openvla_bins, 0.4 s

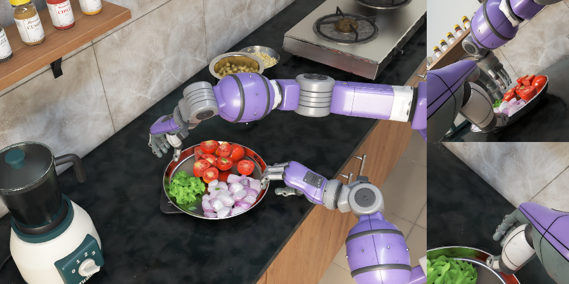R -117 33 1177, 5 74 67, -88 -29 39, 29, tips 15 25 124, 21 71 125, 2 67 125, -13 68 122. L 145 102 1081, -58 31 75, 65 73 20, 26, tips 15 -27 124, 21 -67 125, 3 -68 125, -12 -67 121. Camera 874, -5 -74 -67

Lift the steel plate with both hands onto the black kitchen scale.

124 97 101 128 128 128 117 128 127 128 128 128 129 130 131 128 129 130 128 138 101 97 128 128 128 96 128 128 128 128 128 128 129 129 128 128 128 128
